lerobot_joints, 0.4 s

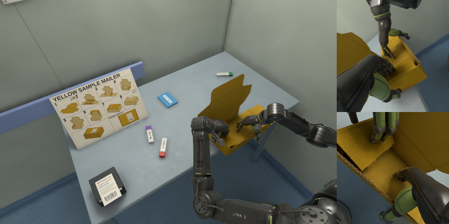R joints 39 14 -41 108 26 -105 36, 452 -50 810, -21 -3 -98, 95 22 -21, 96, tips 16 -8 122, 21 104 125, 4 107 125, -13 107 121, -28 104 102. L joints 49 30 -36 88 84 -86 -48, 496 110 855, 2 -11 -99, -6 99 -11, 47, tips 15 -16 125, 21 -79 126, 4 -79 125, -12 -79 122, -27 -80 109. Torso joints 341. Base. Camera 122 569 1687, 59 -30 -75, -50 -87 -5
{"right_j1.pos": 39.3, "right_j2.pos": 13.7, "right_j3.pos": -41.3, "right_j4.pos": 107.9, "right_j5.pos": 26.1, "right_j6.pos": -105.1, "right_j7.pos": 36.4, "right_grip.pos": 100, "right_thumb_x.pos": 15.7, "right_thumb_y.pos": -8.1, "right_thumb_z.pos": 122.3, "right_index_x.pos": 21.4, "right_index_y.pos": 104.4, "right_index_z.pos": 124.7, "right_middle_x.pos": 4.1, "right_middle_y.pos": 106.6, "right_middle_z.pos": 125.0, "right_ring_x.pos": -12.5, "right_ring_y.pos": 106.6, "right_ring_z.pos": 121.3, "right_little_x.pos": -28.0, "right_little_y.pos": 104.5, "right_little_z.pos": 102.1, "left_j1.pos": 49.5, "left_j2.pos": 29.8, "left_j3.pos": -35.6, "left_j4.pos": 88.0, "left_j5.pos": 84.1, "left_j6.pos": -85.9, "left_j7.pos": -48.1, "left_grip.pos": 49, "left_thumb_x.pos": 14.8, "left_thumb_y.pos": -16.3, "left_thumb_z.pos": 124.6, "left_index_x.pos": 21.4, "left_index_y.pos": -78.5, "left_index_z.pos": 125.7, "left_middle_x.pos": 3.7, "left_middle_y.pos": -79.0, "left_middle_z.pos": 125.0, "left_ring_x.pos": -12.4, "left_ring_y.pos": -78.9, "left_ring_z.pos": 121.8, "left_little_x.pos": -27.5, "left_little_y.pos": -80.0, "left_little_z.pos": 109.1, "t1.pos": 340.9, "forward.pos": 0.0, "left.pos": 0.0, "turn_left.pos": 0.0}

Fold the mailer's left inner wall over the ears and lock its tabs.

{"right_j1.pos": 38.5, "right_j2.pos": 13.6, "right_j3.pos": -41.4, "right_j4.pos": 105.9, "right_j5.pos": 26.6, "right_j6.pos": -104.5, "right_j7.pos": 36.3, "right_grip.pos": 100, "right_thumb_x.pos": 15.7, "right_thumb_y.pos": -7.6, "right_thumb_z.pos": 122.6, "right_index_x.pos": 21.4, "right_index_y.pos": 105.6, "right_index_z.pos": 124.5, "right_middle_x.pos": 4.1, "right_middle_y.pos": 111.1, "right_middle_z.pos": 125.6, "right_ring_x.pos": -12.5, "right_ring_y.pos": 106.2, "right_ring_z.pos": 121.4, "right_little_x.pos": -27.8, "right_little_y.pos": 104.4, "right_little_z.pos": 102.0, "left_j1.pos": 47.5, "left_j2.pos": 30.9, "left_j3.pos": -42.5, "left_j4.pos": 96.4, "left_j5.pos": 70.2, "left_j6.pos": -79.2, "left_j7.pos": -45.1, "left_grip.pos": 37, "left_thumb_x.pos": 15.9, "left_thumb_y.pos": -25.2, "left_thumb_z.pos": 123.4, "left_index_x.pos": 21.2, "left_index_y.pos": -73.4, "left_index_z.pos": 124.7, "left_middle_x.pos": 3.7, "left_middle_y.pos": -77.2, "left_middle_z.pos": 124.5, "left_ring_x.pos": -12.4, "left_ring_y.pos": -72.8, "left_ring_z.pos": 121.8, "left_little_x.pos": -27.5, "left_little_y.pos": -75.0, "left_little_z.pos": 109.1, "t1.pos": 339.9, "forward.pos": 0.0, "left.pos": 0.1, "turn_left.pos": 0.0}
